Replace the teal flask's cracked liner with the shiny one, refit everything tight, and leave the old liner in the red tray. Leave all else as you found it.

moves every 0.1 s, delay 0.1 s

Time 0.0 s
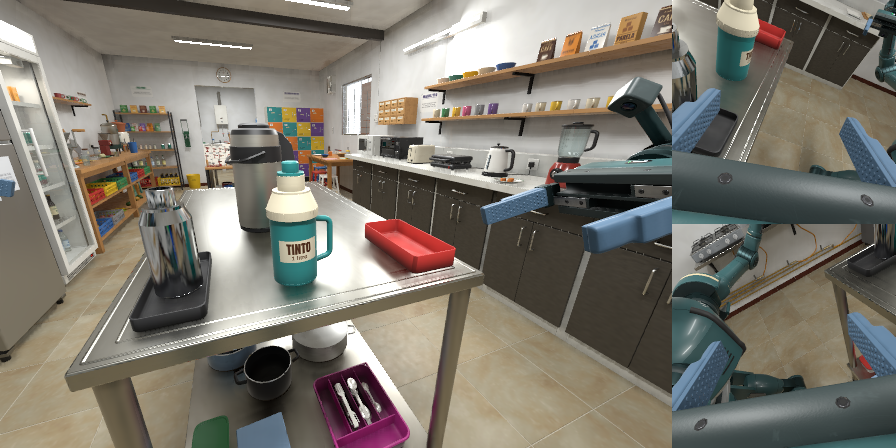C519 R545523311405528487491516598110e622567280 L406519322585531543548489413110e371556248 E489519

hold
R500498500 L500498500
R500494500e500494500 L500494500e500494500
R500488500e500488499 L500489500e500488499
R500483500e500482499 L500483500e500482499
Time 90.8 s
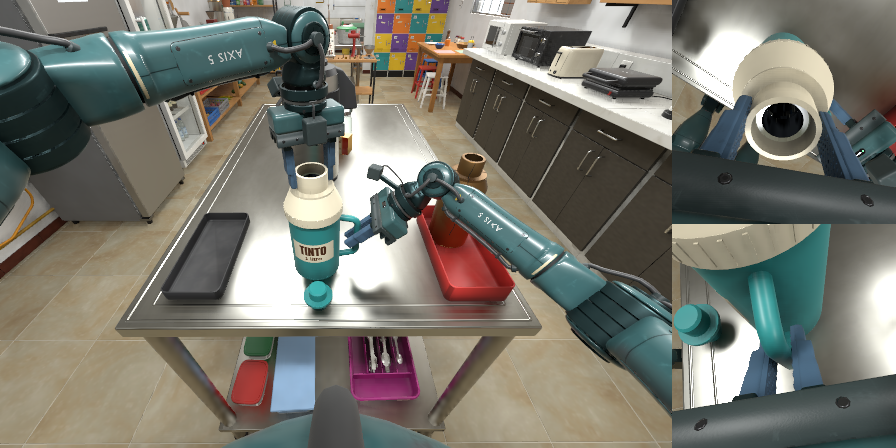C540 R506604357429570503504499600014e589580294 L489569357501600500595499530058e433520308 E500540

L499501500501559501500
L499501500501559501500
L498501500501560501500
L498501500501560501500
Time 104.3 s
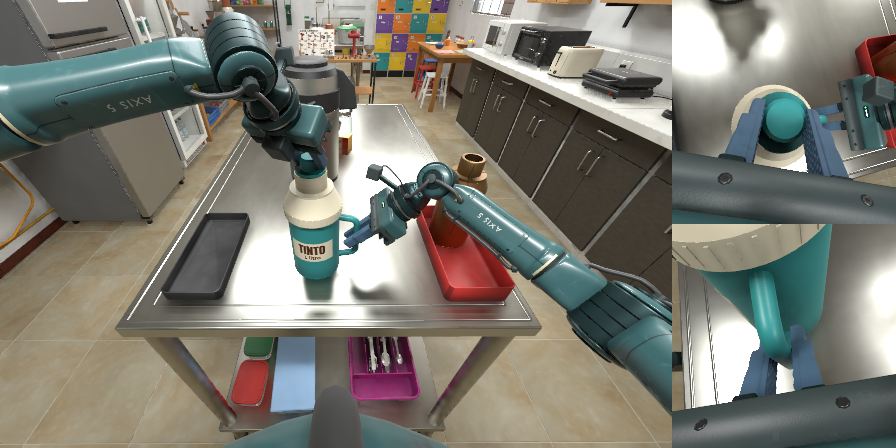C540 R506604357429570504506500600014e589580294 L490560359524581554591500459034e408526301 E500540

hold
hold
hold
hold
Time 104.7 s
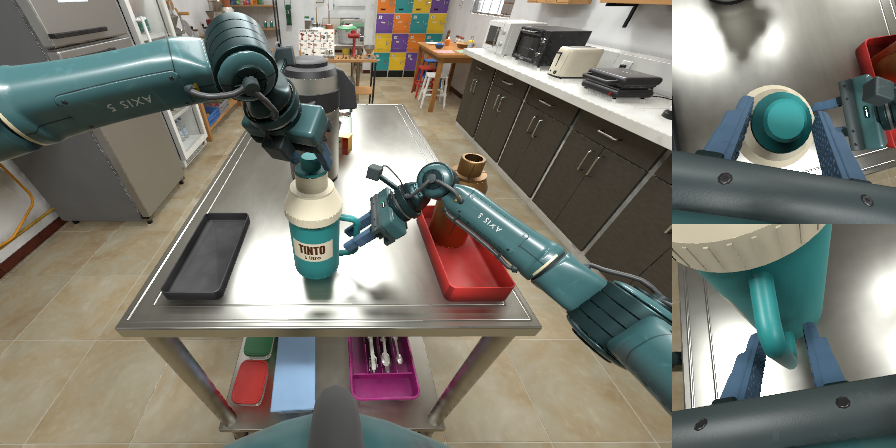C540 R506604357429570504506500600040e589580294 L490560359524581554591500459054e408526301 E500540

hold
R502499500 L499498498
R506496500 L497493496
R511491499 L496486492499500500500
R518486497 L494480487
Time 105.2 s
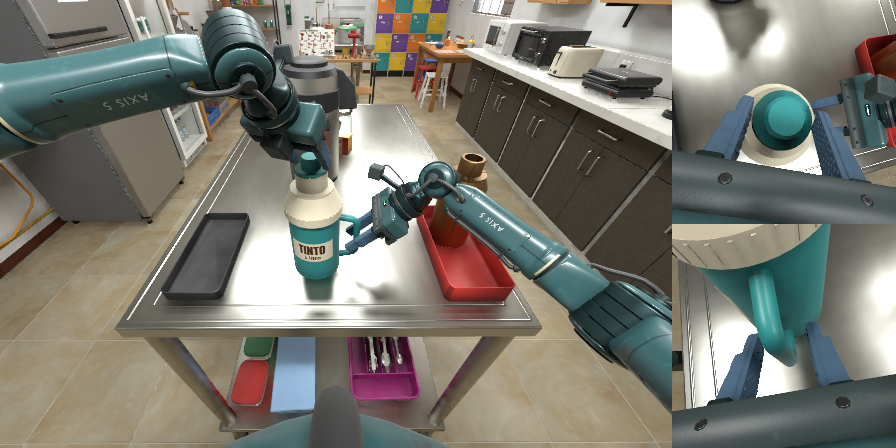C540 R507603357429570504506500600040e590579294 L489559358524581554591500459054e408526301 E500540

R522482493500500500540 L490474483500500500540
R522478486500500500540 L484471481500500500540
R520475478500499500540 L479468479500500500540
R518474471500499500540 L476467478
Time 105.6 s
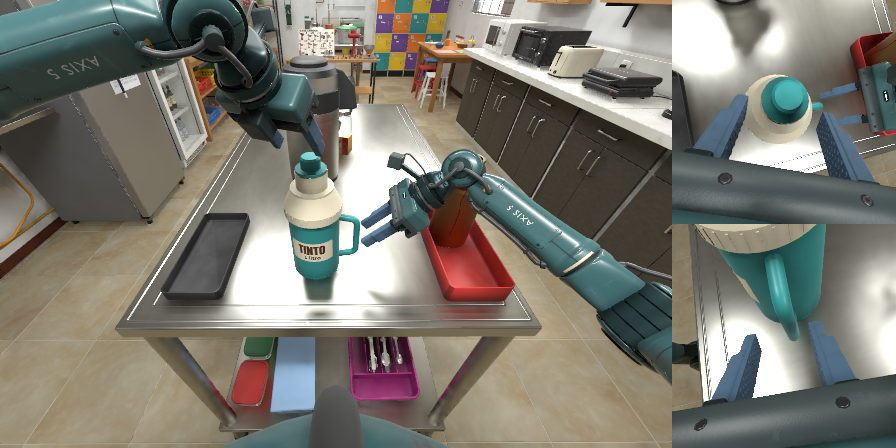C540 R516596354429570505507500600050e597577291 L485548352524581553591500459068e403521297 E500540

R517472466499500500532 L475467478
R516472463 L477469479
R515472464 L481474483
R514475468 L487483488
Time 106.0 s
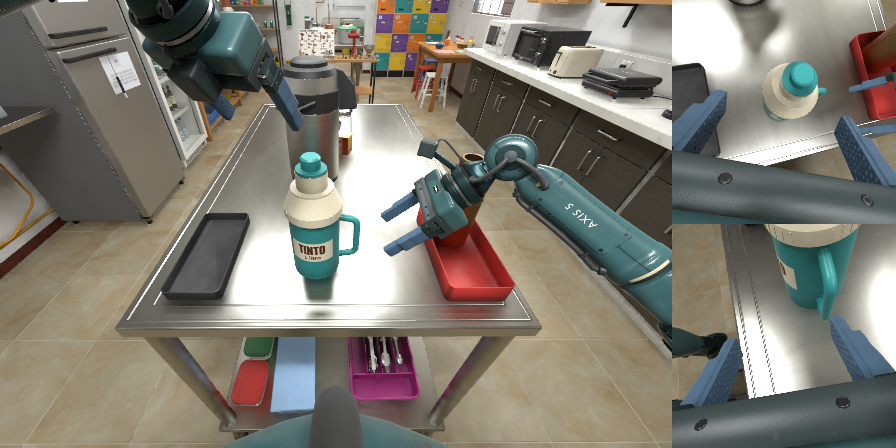C540 R524584340429571505507500600086e609573284 L475534343524581553591500459099e396517290 E500540

R512480474 L493491494
R508486483 L498496498
R504492490500499500500
R501497496
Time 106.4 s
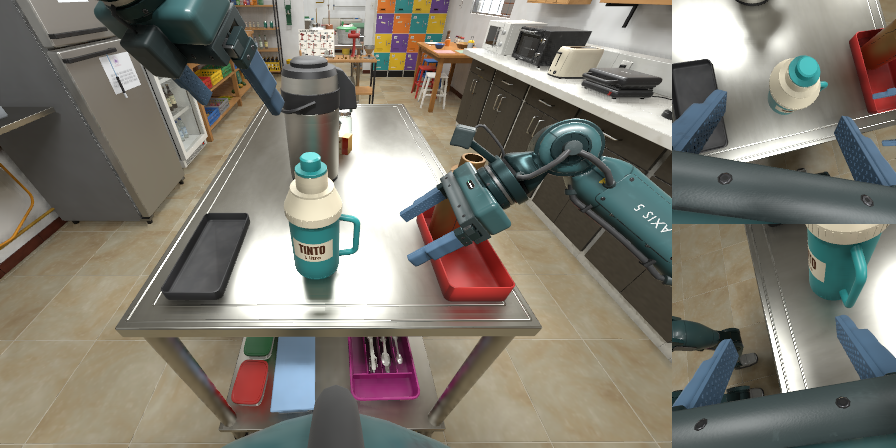C540 R529575329429570505507500600091e616569278 L471529339524581553591500459099e393516287 E500540

hold
L500500500
R500500500
hold
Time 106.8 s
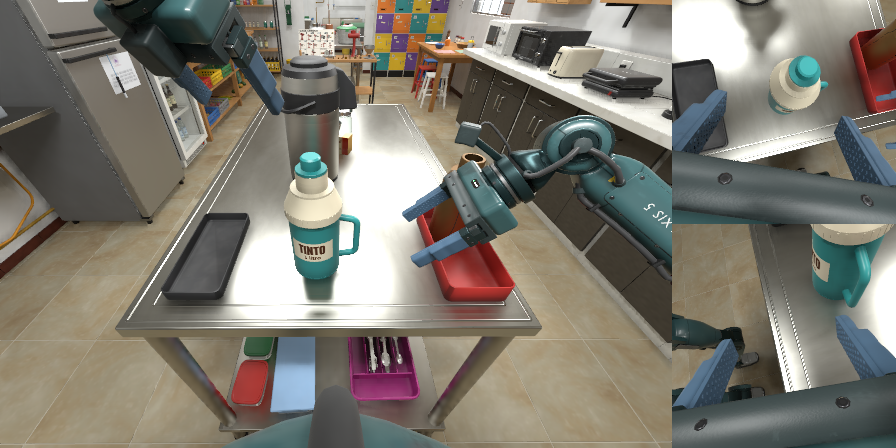C540 R529574328429570504506500600091e616569277 L471529339524581553591500459099e394516287 E500540

hold
hold
hold
hold
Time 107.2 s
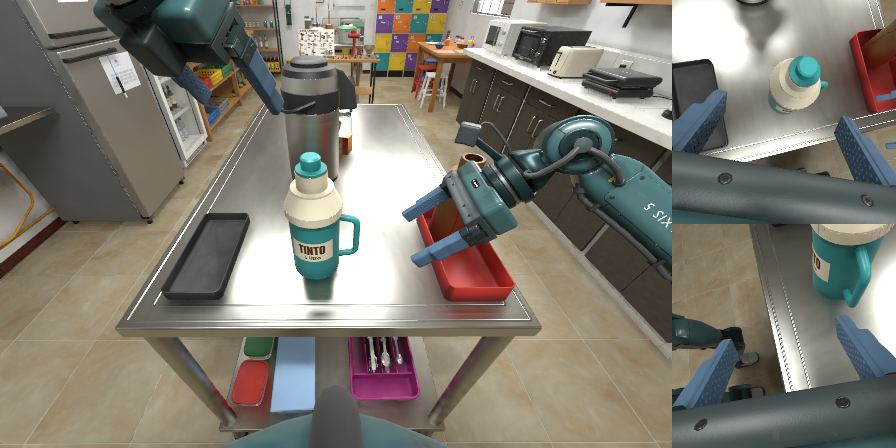C540 R529574328429570504506500600091e616569277 L471529339524581553591500459099e394516287 E500540

hold
hold
hold
hold
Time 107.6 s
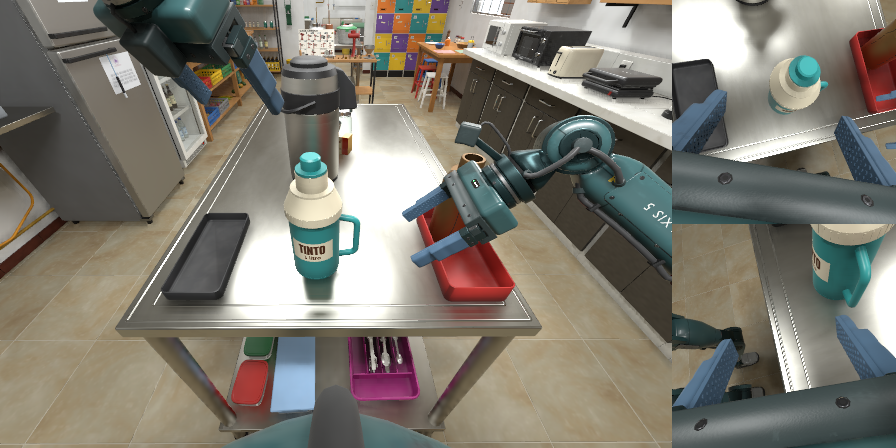C540 R529574328429570504506500600091e616569277 L471529339524581553591500459099e394516287 E500540

done
